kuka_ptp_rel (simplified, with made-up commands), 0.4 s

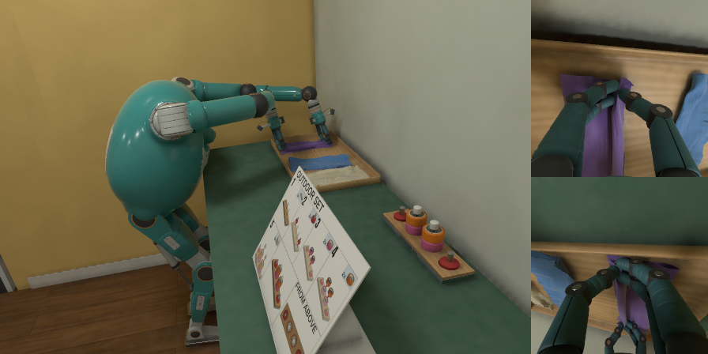R joints 113 1 -83 57 77 -92 -11, 487 145 33, 20 -24 -95, 0 97 -24, 0, tips 0 -8 146, 12 3 147, -12 4 147. L joints 90 42 -57 57 -102 69 -57, 704 144 30, 28 -25 -93, -2 -97 25, 1, tips 0 6 146, 12 -9 148, -12 -14 146. Torso joints 420. Base. Camera 196 -1453 667, 11 89 -43, 98 -16 -9

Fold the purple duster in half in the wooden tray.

R: PTP_REL {A1 0.10, A2 -0.03, A3 0.09, A4 -0.11, A5 0.04, A6 -0.07, A7 -0.09}
R: GRIP(14.5)
R: SET_thumb({thumb_x 0.0, thumb_y -19.6, thumb_z 3.8})
R: SET_index({index_x 0.0, index_y 18.8, index_z 2.3})
R: SET_middle({middle_x 0.0, middle_y 17.0, middle_z 3.6})
L: PTP_REL {A1 0.05, A2 0.10, A3 0.01, A4 0.26, A5 -0.02, A6 0.12, A7 0.19}
L: GRIP(13.6)
L: SET_thumb({thumb_x 0.0, thumb_y 18.3, thumb_z 2.8})
L: SET_index({index_x 0.0, index_y -16.5, index_z 2.0})
L: SET_middle({middle_x 0.0, middle_y -6.1, middle_z 2.1})
